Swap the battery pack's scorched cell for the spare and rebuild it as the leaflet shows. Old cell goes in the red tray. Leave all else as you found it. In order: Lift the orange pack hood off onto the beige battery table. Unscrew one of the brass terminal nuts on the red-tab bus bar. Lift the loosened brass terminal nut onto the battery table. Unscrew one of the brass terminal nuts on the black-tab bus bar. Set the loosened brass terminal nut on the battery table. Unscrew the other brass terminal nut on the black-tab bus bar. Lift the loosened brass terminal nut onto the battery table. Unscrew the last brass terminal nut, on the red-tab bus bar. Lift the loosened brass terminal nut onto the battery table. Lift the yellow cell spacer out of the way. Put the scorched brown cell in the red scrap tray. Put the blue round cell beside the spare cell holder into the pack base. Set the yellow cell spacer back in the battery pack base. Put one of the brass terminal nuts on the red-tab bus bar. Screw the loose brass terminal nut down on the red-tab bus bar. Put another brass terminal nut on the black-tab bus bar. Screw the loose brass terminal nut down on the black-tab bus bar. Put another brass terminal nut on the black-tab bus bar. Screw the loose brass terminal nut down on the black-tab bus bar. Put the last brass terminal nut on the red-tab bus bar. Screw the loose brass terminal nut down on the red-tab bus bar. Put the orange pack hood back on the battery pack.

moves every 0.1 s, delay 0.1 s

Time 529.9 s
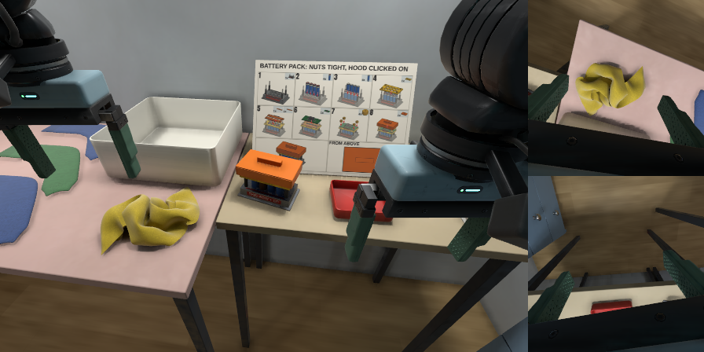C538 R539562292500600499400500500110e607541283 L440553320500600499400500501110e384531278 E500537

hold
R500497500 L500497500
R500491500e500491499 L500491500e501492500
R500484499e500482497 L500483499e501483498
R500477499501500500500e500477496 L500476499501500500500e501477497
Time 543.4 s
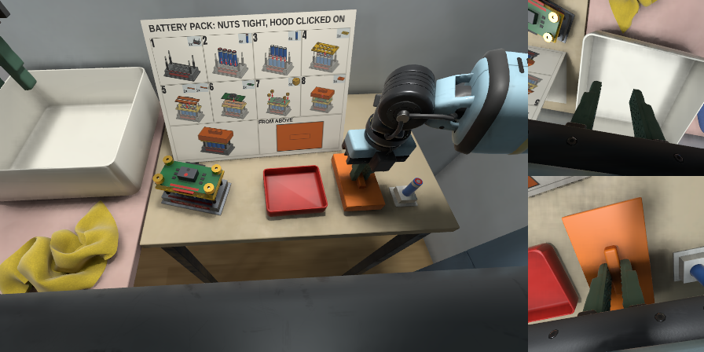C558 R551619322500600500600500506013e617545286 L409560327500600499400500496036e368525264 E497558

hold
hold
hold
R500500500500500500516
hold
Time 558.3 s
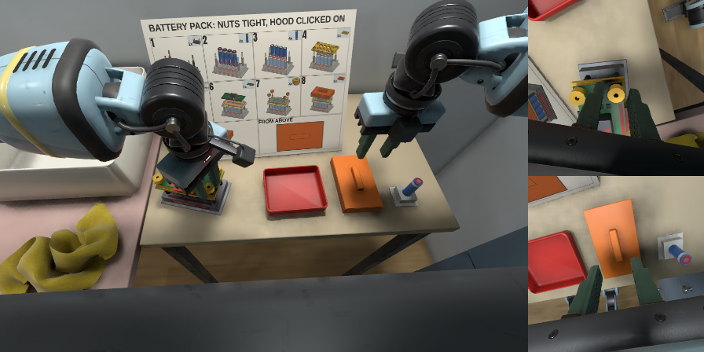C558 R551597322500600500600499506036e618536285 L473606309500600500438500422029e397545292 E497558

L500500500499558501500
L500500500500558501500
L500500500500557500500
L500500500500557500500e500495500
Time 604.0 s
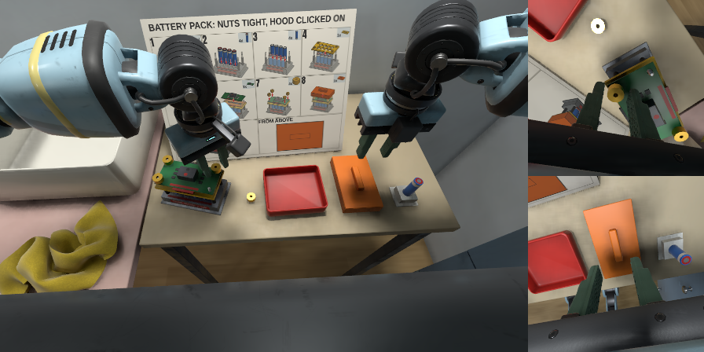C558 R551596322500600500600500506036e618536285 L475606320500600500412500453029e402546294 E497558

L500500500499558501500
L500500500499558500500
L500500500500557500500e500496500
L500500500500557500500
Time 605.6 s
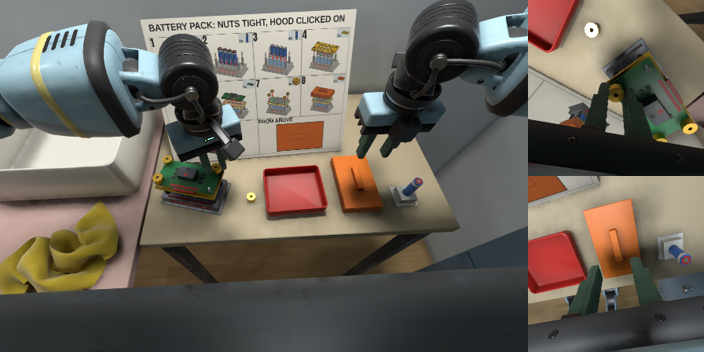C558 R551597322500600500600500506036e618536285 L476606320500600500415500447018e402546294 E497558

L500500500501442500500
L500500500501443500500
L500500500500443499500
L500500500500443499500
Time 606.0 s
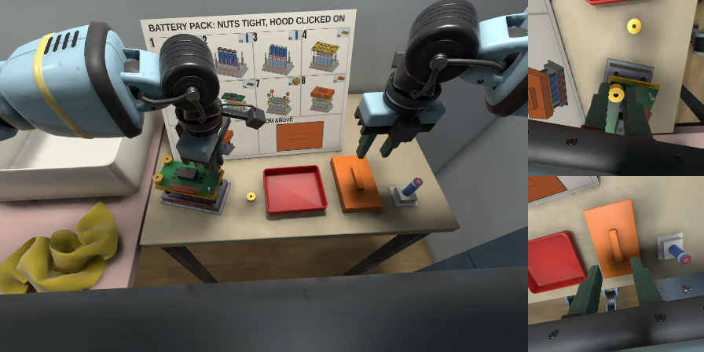C558 R551597322500600500600500506036e618536285 L476606320500600500485500401018e403547294 E497558

L499500500501443500500
L499500500501443500500e500501500
L499500500500443500500
L500500500500443500500
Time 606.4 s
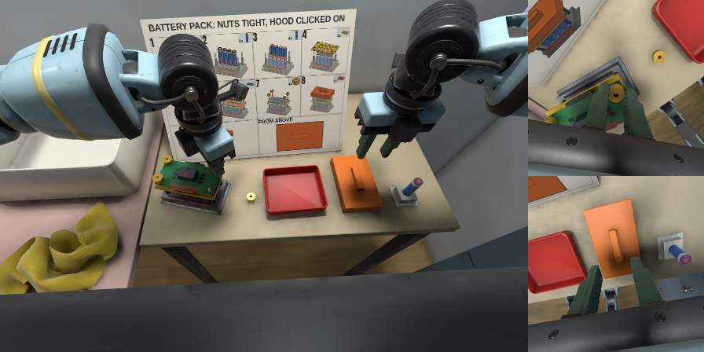C558 R551597322500600500600500506036e618535285 L476605320500600500565500424018e402549294 E497558

L500501500500443500500
L500501500500443499500
L500501500501442499500e499502499
L500501500500442500500
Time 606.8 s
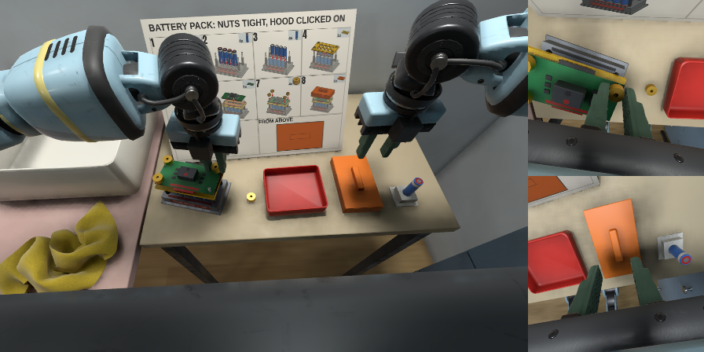C558 R551596322500600500600500506036e618536285 L476605321500600500600500500018e403551294 E497558

L500501500500443500500
L500501500500443500500
L500501500500443499500
L500501500500443499500
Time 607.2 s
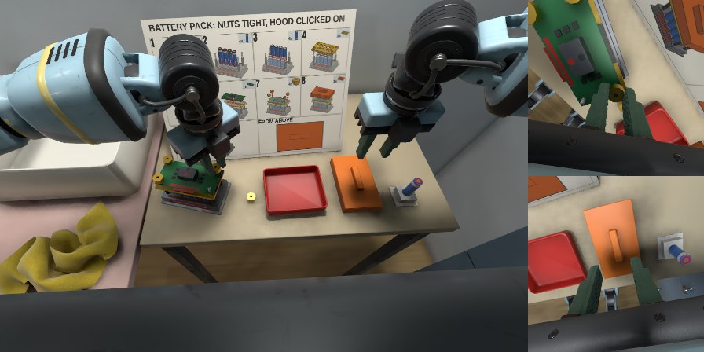C558 R551597322500600500600500506036e618536285 L476606321500600500565500576018e403553294 E497558

L500500500500447500500e500502500
L500499500500467500500
L500498500
L500498500500498500500
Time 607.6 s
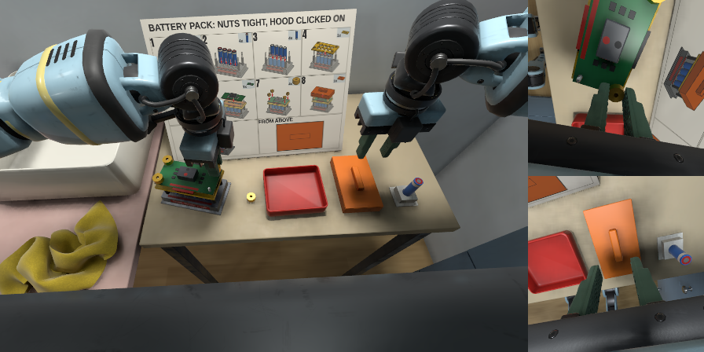C558 R551597322500600500600500506036e618536285 L476605320500600500509500600018e403554294 E497558

hold
hold
L500494500500501500500
L501489500500503500500
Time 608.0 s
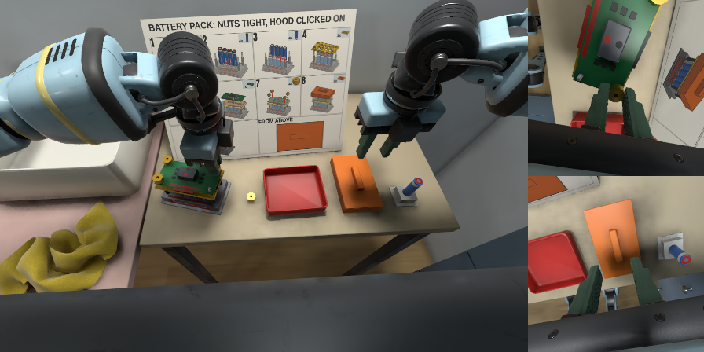C558 R551596322500600500600500506036e618535285 L475605320500600500508500600018e403554294 E497558

L503487501500513500500
L506489502500526500500
L510493503500539500500
L513498503500548501500
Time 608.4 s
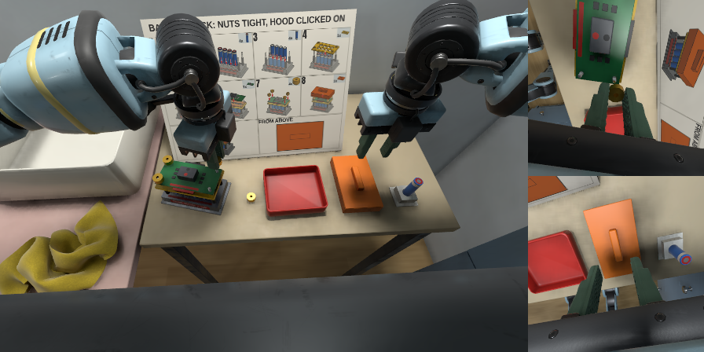C558 R551596322500600500600499506036e618535285 L477600321500600500536500593018e404551295 E497558

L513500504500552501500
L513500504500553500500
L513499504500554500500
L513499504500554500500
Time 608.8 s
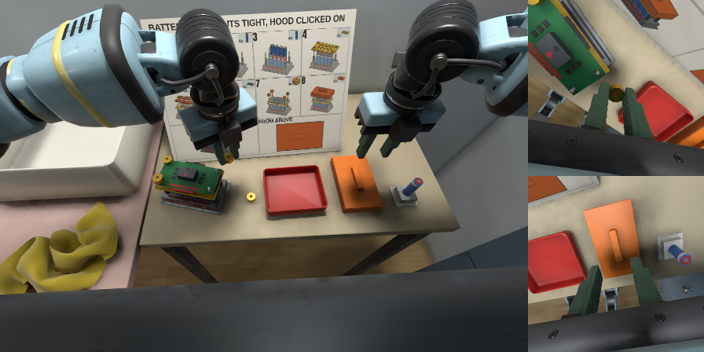C558 R551597322501600500600499506036e618536285 L483599323500600500591500541018e409550297 E497558

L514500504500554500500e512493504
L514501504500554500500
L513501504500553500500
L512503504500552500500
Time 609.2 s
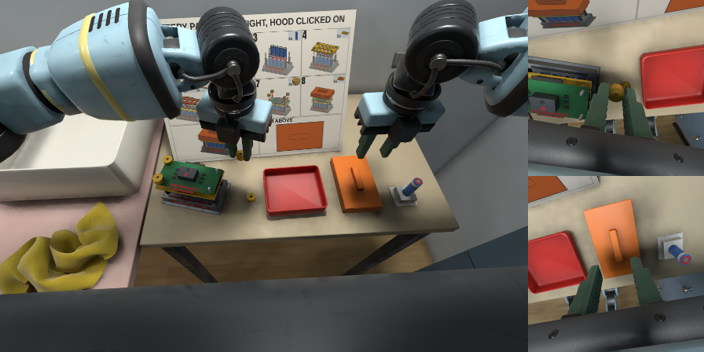C558 R551597322500600500600499506036e618536285 L489600324500600500592500462018e415547299 E497558

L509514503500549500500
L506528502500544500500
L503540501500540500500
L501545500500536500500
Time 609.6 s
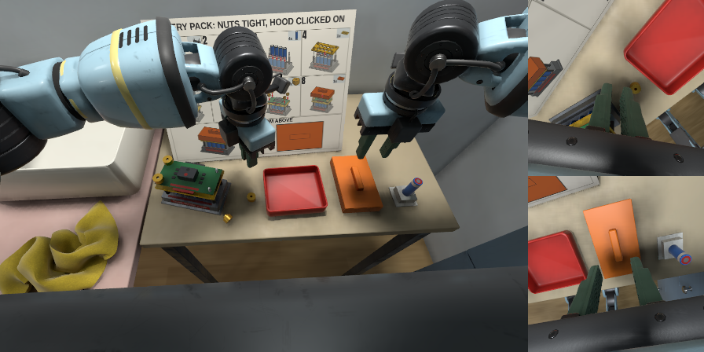C558 R551597322501600500600499506036e618536285 L493608326500600500545500411012e419550300 E497558

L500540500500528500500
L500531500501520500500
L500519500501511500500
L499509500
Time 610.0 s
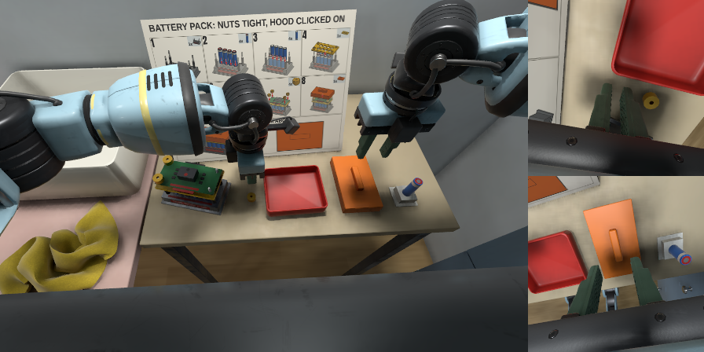C558 R551597322500600500600499506036e618536285 L493624325500600500509500400012e421558299 E497558

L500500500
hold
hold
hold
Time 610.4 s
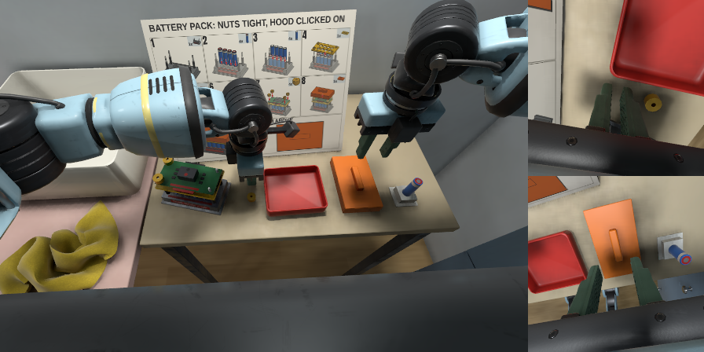C558 R551597322500600500600500506036e618536285 L493625325500600500508500400012e421558298 E497558

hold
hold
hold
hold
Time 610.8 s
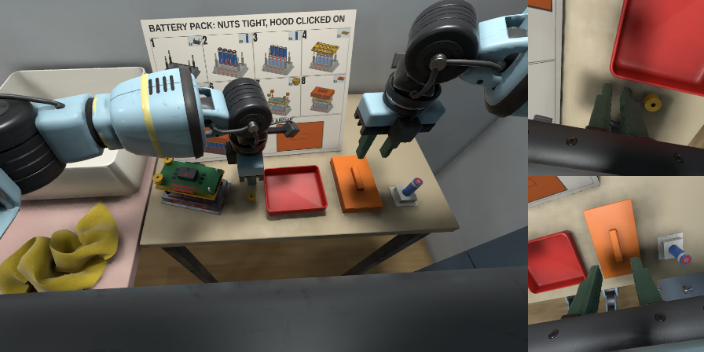C558 R551597322500600500600500506036e618536285 L493625325500600500508500400012e421558298 E497558

L500491500500500500510
L500482500500500500519
L500472500500499500500
L500467500500496500504
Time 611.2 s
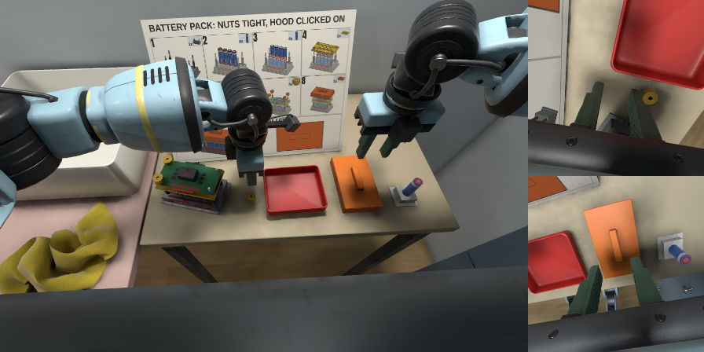C558 R551597322500600500600500506036e618536285 L493619325500600500508500400031e420557299 E497558

L499468500500485500500
L498473500500473500505
L498478500500463500500
L498481501500458500500
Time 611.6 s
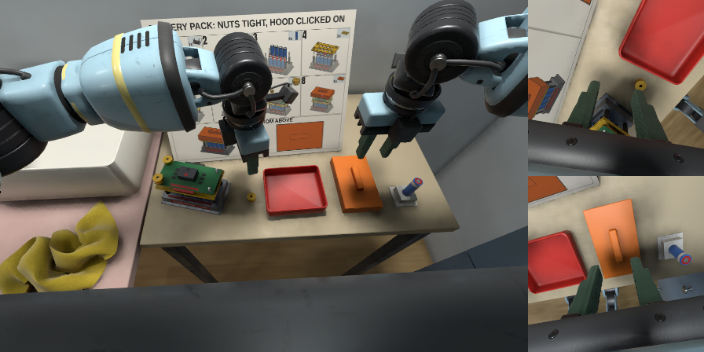C558 R551597322500600500600500506036e618536285 L492606325500600500537501407040e419550299 E497558

L498486501499464499500
L498490500500474499500
L499495500500486500500
hold
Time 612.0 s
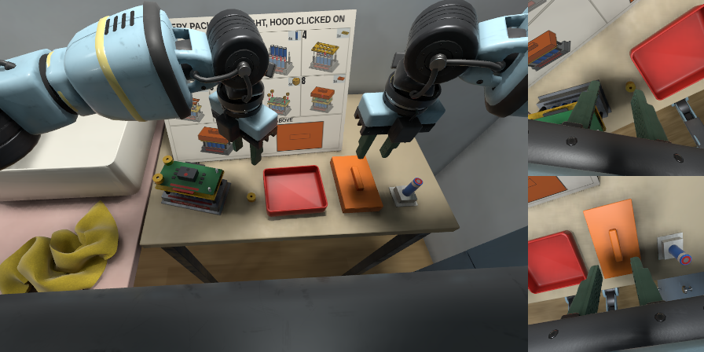C558 R551597322500600500600500506036e618536285 L491601326500600500575500434040e418548299 E497558

hold
L500500500500500500500
hold
L500500499500500500517
L502497492
